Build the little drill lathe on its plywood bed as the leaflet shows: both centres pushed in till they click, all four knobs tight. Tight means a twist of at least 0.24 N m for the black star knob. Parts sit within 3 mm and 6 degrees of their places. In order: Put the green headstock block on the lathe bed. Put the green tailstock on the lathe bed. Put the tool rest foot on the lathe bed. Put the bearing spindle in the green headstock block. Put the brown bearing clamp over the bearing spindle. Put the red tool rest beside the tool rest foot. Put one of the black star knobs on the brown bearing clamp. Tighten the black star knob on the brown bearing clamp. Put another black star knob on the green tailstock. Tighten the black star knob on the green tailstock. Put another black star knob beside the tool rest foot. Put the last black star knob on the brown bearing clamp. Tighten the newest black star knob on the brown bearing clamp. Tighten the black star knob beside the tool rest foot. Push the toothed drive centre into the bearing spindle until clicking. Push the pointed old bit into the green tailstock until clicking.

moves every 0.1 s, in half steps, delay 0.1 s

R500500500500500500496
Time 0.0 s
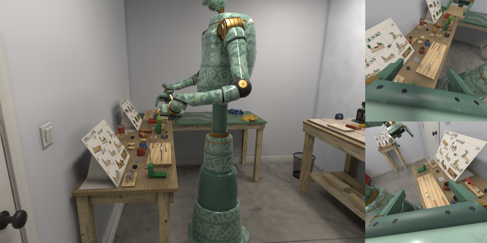C514 R469576671486546412401500515110e544524727 L478573563460554574592518536110e571528525

R496494509500510500500 L496484485501490498500
R489486524499524497495 L487462462502476497500
R485480536499534497500 L481448446502466494500
R486480539501536498496 L479444442502464494500
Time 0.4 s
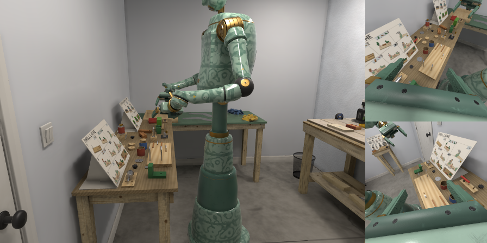C514 R467574675474546415405501530101e549522729 L475567556451555568586515550110e574526521

R484480538501538498500 L479444442503462495500e521486483
R482482538499538497496 L479444442504462493500e519486486
R483482539499536497500 L479444442503464492500e514486483
R483482539499536497495 L479444442502464494500
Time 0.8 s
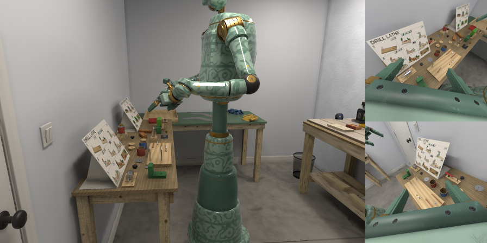C514 R464570684453547425416503555093e558520732 L471554543437556554569509571110e578523517

R483482539499538497500 L479446442502462494500
R485480540499538497496e533492501 L481444442502462494500
R485482540501536498500 L481444442503464495500
R486484539501534498500 L481448446503466495500e487508508
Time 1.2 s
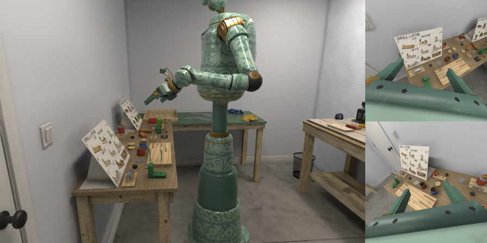C514 R460566693435548441435504576084e565518733 L467543531427559536548505588110e578519513

R489484534498530499495 L480450448501470496500e454568587
R491488528498524499500 L483458457499474497500e407606667
R490490525500520500500 L490470469499478497500e362588698
R492492523501518498500 L491478477501482496500e343540679
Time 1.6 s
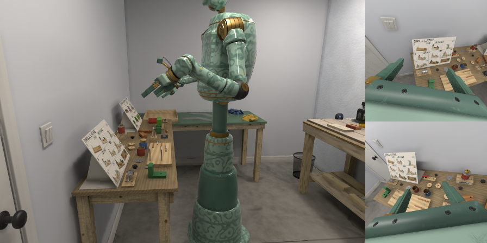C514 R458563699426549454450505586079e568517733 L464533520423560522529503596110e561535541

R492490523501520498496 L489476473502480494500e337494646
R489484527500526500500 L487464458503474492500e328456616
R488480535500534500496 L487460455503472492500e351440578
R486478542499536497500e518552416 L491476477502482494500e418460539
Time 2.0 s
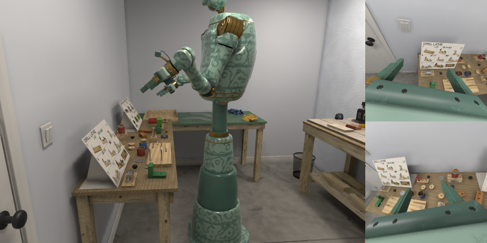C514 R456560706419550469468505594071e572521726 L461526512422562509512500599110e528529565

R487480544499538497495e506558398 L496492495e474486514
R489480545501538498500e491558381 Le495496504
R490482539501534498500e478552379
R495492521501520498500e480530422
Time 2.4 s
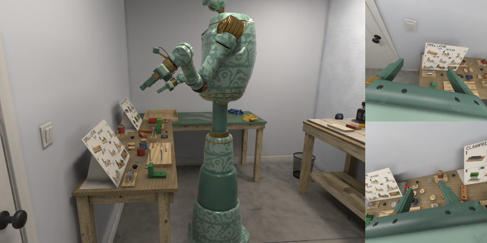C514 R454556715414551492494506600066e571533704 L461525512423563507509500600110e524527567

R498498506501506498500e490510469
R499500502
hold
hold
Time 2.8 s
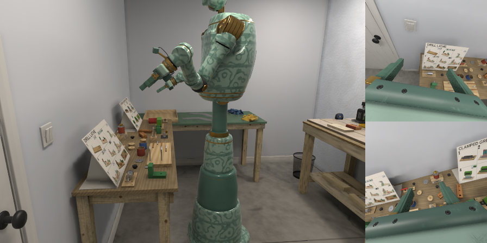C514 R454556716415552494496506600066e570534700 L461525512423563507509500600110e524527567

hold
R499498497
hold
hold
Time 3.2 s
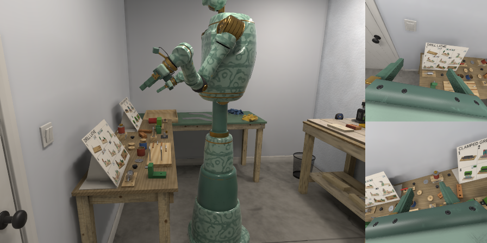C514 R454556716415552494496505600066e570534699 L461526512423563507509500600110e525527567

hold
R503502499 L501502498
R501508498e499510494 L501508498e501510498
R501516498e497522491 L500516500e501520498
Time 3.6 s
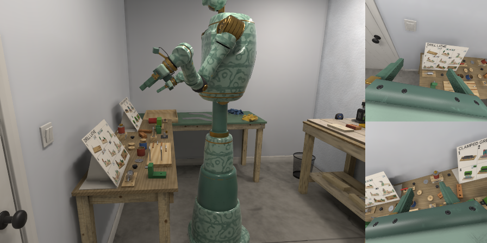C514 R454557715415552494496506600066e570534699 L461526512423563507509500600110e525528566

R500524500e497530491 L500524500e501528498
R499530502e496536492 L500532500e500534500
R500538500e496542492 L502538501e500540500
R500546500e498544492 L502546501e502544501
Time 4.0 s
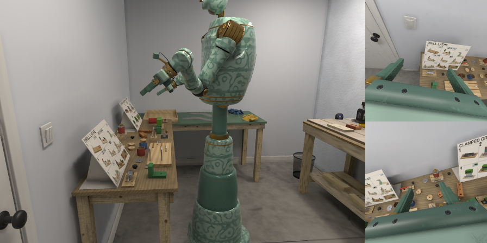C514 R454564716415552494496506600066e569542697 L461533512423563507509500600110e525535566

R500552500e498544492 L500552500e505544503
R500548500e498542492 L500550500e503544502
R500542500e499542494 L500542500e502542501
R502538501e501542496 L500538500e500540500
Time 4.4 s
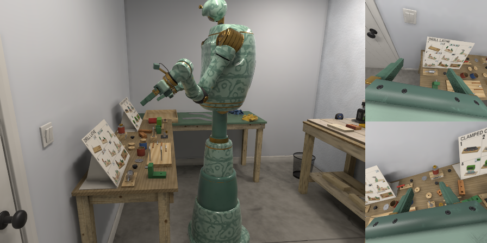C514 R454574715415552494496506600066e569551696 L461544512423563507509500600110e526545567

R502540501e501542496 L500540500e500540500
R500542500e499542497 L500542500e500542500
R500540500e499542497 L502540501e497542501
R500540500e498544496 L502540501e497542501
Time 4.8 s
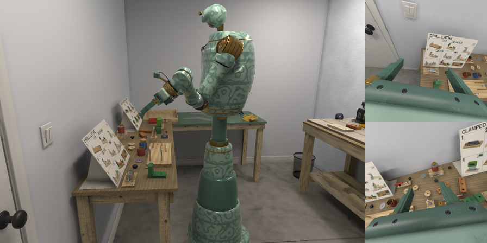C514 R454583716415552494496506600066e568560695 L461553512423563507509500600110e526553567

R500542500e499544494 L500544500e499542502
R500542500e499542497 L501542498e498542499
R500538500e499542497 L501540498e498540499
R500540500e499542497 L500542500e499542502
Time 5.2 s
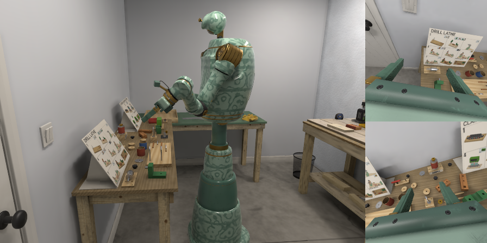C514 R454592716415552494496506600066e568570694 L461562512423563507509500600110e525562567

R501542498e499542497 L500542500e497542501
R501542498e499542497 L500540500e496542499
R500542500e499542497 L500540500e496542502
R500540500e498542499 L500540500e496540502
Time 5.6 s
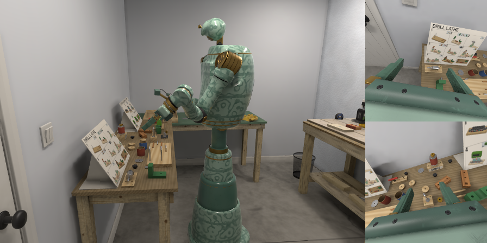C514 R454601715415552494496506600066e568579694 L461571512423563507509500600110e525571567

R500542500e499542497 L500542500e496540502
R502540501e499542497 L500540500e496540502
R502542501e499542497 L500540500e496542502
R500542500e499542497 L500540500e496542502
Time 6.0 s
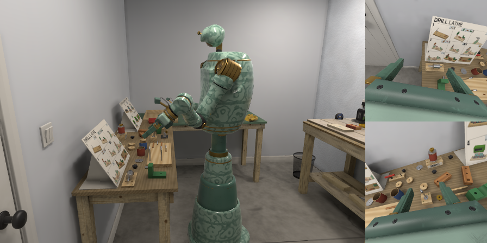C514 R454610716415552494496506600066e568588693 L461580512423563507509500600110e524580568

R500542500e498542499 L500542500e494542501
R500540500e498542499 L500540500e493540503
R500542500e499542497 L503542499e493540503
R500542500e499542497 L503542499e493540503
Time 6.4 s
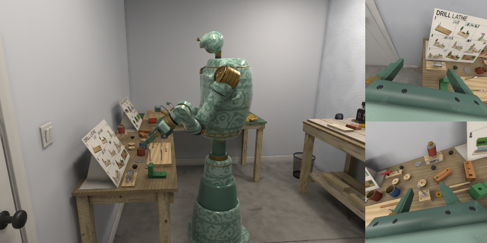C514 R454619715415552494496506600066e568597693 L461589512423563507509500600110e523589568

R500540500e499542497 L500540500e492540502
R500540500e501540498 L499542502e491540503
R500540500e501540498 L499542502e491540503
R502540501e501540498 L500538500e489540502
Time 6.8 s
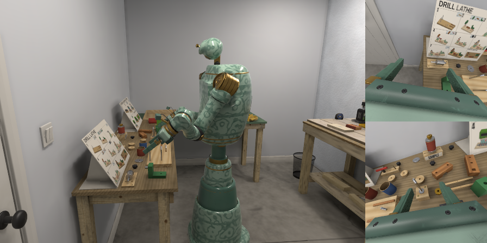C514 R454628715415552494496506600066e567606692 L461598512423563507509500600110e521598569

R502534501e498540499 L501534498e487538501
R501526498e498538499 L501526498e484534499
R498518499e498528499 L500518500e487524501
R500510500e500514500 L500510500e494512501
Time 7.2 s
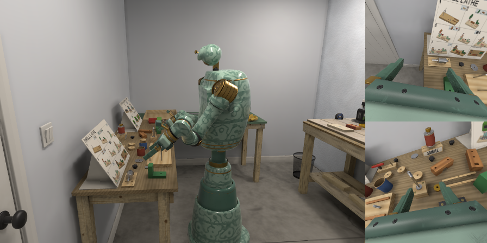C514 R454634715415552494496506600066e567613692 L461604512423563507509500600110e518605569

Le499502502
hold
hold
hold
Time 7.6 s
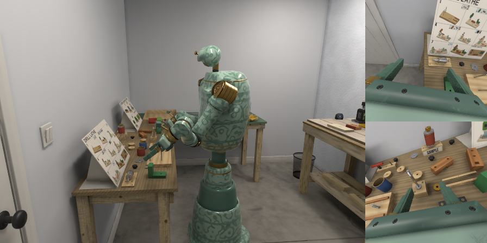C514 R454635716415552494496506600066e567614692 L461604512423563507509500600110e518605569

hold
R507488486513490499500e498502484 L502500501
R515476471524478497500e505502486
R516472465528474497500
R516474465528474497500
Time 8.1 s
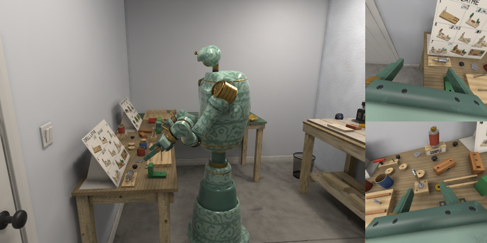C514 R456631712416554491486494599066e568614691 L461604512423563507509500600110e518605569

R517474468528474497500
R516476470528474497500
R516478470528474497500
R515480471528474497500
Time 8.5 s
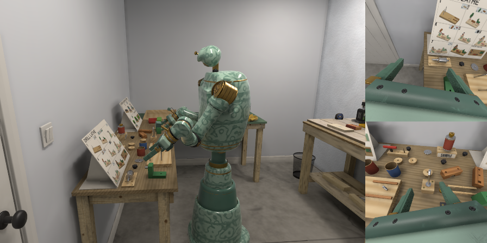C514 R459626706419557488470477592066e571612694 L461604512423563507509500600110e518605569

R513482473528474497500
R511486473527474496500
R508488477526474498500
R509490480527472499500
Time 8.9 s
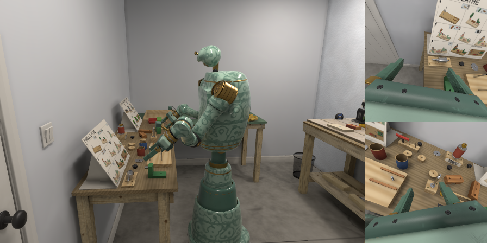C514 R461622699423563485451458576066e572610702 L461604512423563507509500600110e518605569

R508490481527472499500
R507492483526474498500
R507494483527474496500
R507496486528472497500
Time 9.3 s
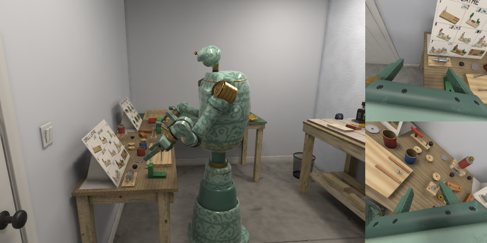C514 R463620695427567483437445555066e570608709 L461604512423563507509500600110e518605569

R506496487527472499500
R506496487526472498500
R507496490526472498500
R506498492527472499500
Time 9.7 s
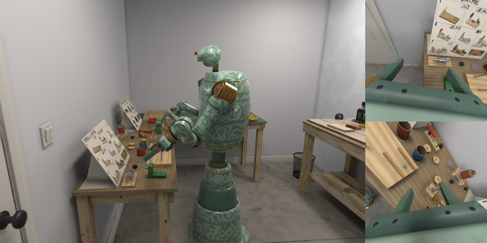C514 R464619692432571483427437528066e567606717 L461604512423563507509500600110e518605569

R506500492527474499500
R507498493527474496500
R507498493527472496500
R505500496526472498500
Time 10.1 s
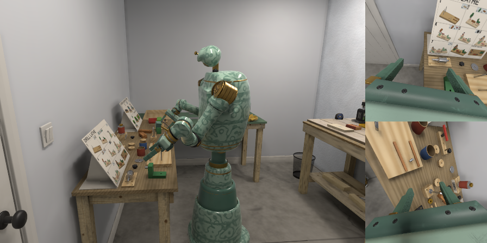C514 R465619691437576484423436500066e563603724 L461604512423563507509500600110e518605569

R504502498526472498500
R506502499527472496500
R506502499527472496500
R504502501524472497500
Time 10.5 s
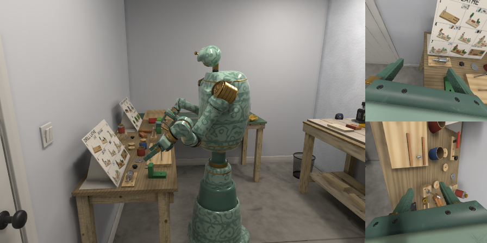C514 R466619690441580487425440471066e557599731 L461604512423563507509500600110e518605569

R503502502524472497500
R505502503525472495500
R504502505525472495500
R503502507525472495500
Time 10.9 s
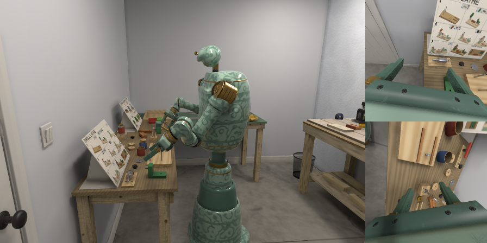C514 R467620691446584490432450446066e552594737 L461604512423563507509500600110e518605569

R503504507525470495500
R504504508525470495500
R503504509525472495500
R502504511525472495500
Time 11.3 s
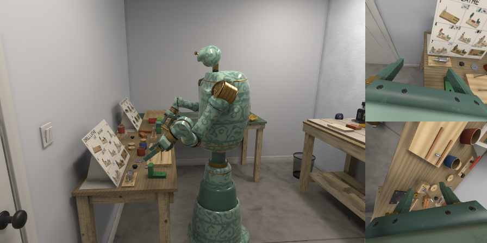C514 R467621692451587495445465424066e546589742 L461604512423563507509500600110e518605569

R501504513525472495500
R501504513523472494500
R503504514524472492500
R502504516524472492500
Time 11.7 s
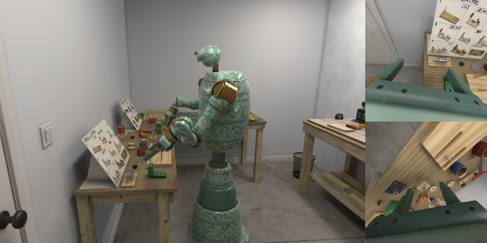C514 R468622695455589502462482409066e541585745 L461604512423563507509500600110e518605569

R500504517524470492500
R500506517523470491500
R501506520523472491500
R500504522524472492500
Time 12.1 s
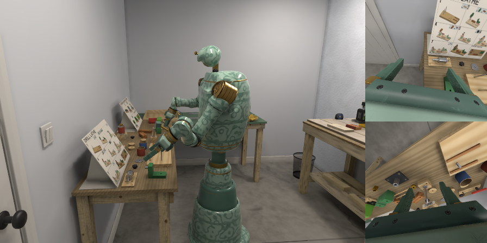C514 R468623698459591508483501402066e537581748 L461604512423563507509500600110e518605569

R497504522524472492500
R499504523524472490500
R499504523524472490500
R498506525524472490500
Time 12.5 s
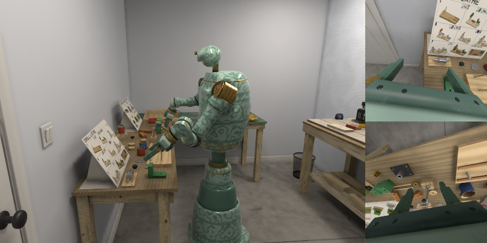C514 R467624703463591517504520402066e534577749 L461604512423563507509500600110e518605569

R497506527522472488500
R497504527523474487500
R495504528525474488500
R495504528523472487500
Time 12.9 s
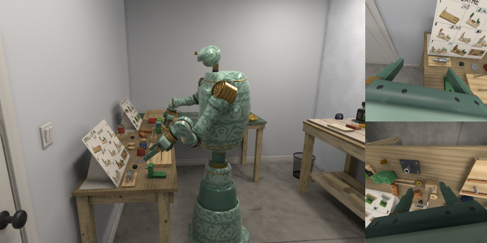C514 R466625709467591526526535410066e532575750 L461604512423563507509500600110e518605569

R496504531523472487500
R496504531523474487500
R495504533522474486500
R495502533523474484500
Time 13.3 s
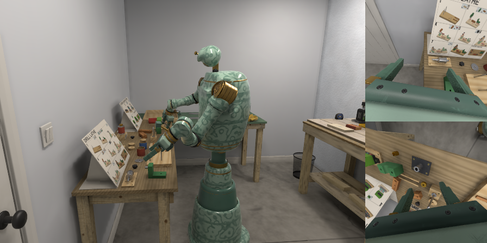C514 R465626715470589535548546425066e530573750 L461604512423563507509500600110e518605569

R494502534523474484500
R494504534523474484500
R491504535524476482500
R492504533523478484500
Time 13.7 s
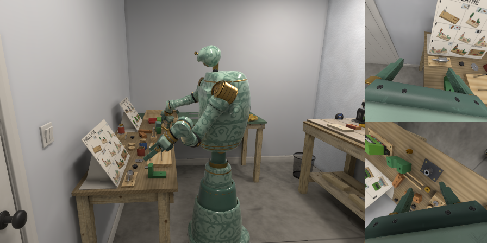C514 R464627723473586544567550444066e528573750 L461604512423563507509500600110e518605569

R495502521514486490500
hold
hold
R500498500
